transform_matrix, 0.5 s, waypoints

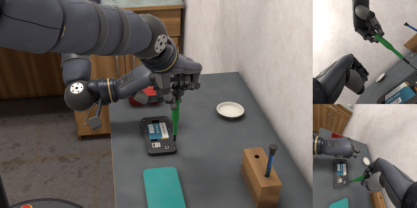R 496 -154 1020, 9 0 -100, 44 90 4, 1, tips 14 38 124, 15 62 125, 7 45 62, -10 43 56, -21 40 52. L 489 -36 961, 83 26 -49, -51 2 -86, 0, tips 21 -44 81, 17 -48 124, 6 -44 74, -10 -40 66, -23 -38 60. Base. Camera 509 -868 1489, -6 83 -56, 100 7 -1
right matrix: -0.895 0.438 0.088 0.496 0.440 0.898 0.003 -0.154 -0.077 0.041 -0.996 1.020; gripper: 0.001; thumb: 0.014 0.038 0.124; index: 0.015 0.062 0.125; middle: 0.007 0.045 0.062; ring: -0.010 0.043 0.056; little: -0.021 0.040 0.052
left matrix: 0.210 -0.513 0.833 0.489 -0.967 0.019 0.256 -0.036 -0.147 -0.858 -0.491 0.961; gripper: 0.000; thumb: 0.021 -0.044 0.081; index: 0.017 -0.048 0.124; middle: 0.006 -0.044 0.074; ring: -0.010 -0.040 0.066; little: -0.023 -0.038 0.060
base: 0.000 0.000 0.000

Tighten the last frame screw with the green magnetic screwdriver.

right matrix: -0.608 0.791 0.076 0.494 0.791 0.611 -0.031 -0.155 -0.071 0.042 -0.997 1.016; gripper: 0.000; thumb: 0.017 0.056 0.117; index: 0.018 0.043 0.118; middle: 0.007 0.044 0.063; ring: -0.010 0.042 0.057; little: -0.020 0.040 0.053
left matrix: 0.210 -0.513 0.832 0.490 -0.966 0.020 0.256 -0.036 -0.148 -0.858 -0.492 0.961; index: 0.017 -0.048 0.125; middle: 0.006 -0.044 0.075
